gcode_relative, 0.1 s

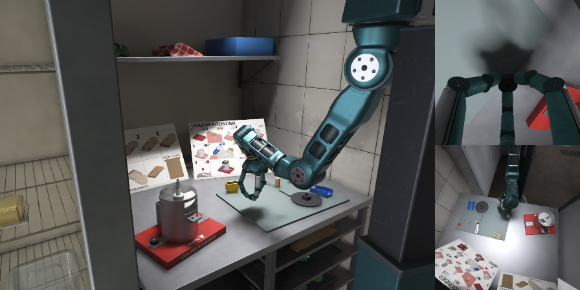R 449 139 88, -11 10 -99, -39 91 14, 24, tips 0 -20 151, 18 10 151, -18 10 152. Base. Camera -501 546 601, 92 -26 -29, -27 -96 -1

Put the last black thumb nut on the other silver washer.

G91 G1 X-1.6 Y29.1 Z2.6 A0.2 B-0.4 C1.3 S9.0
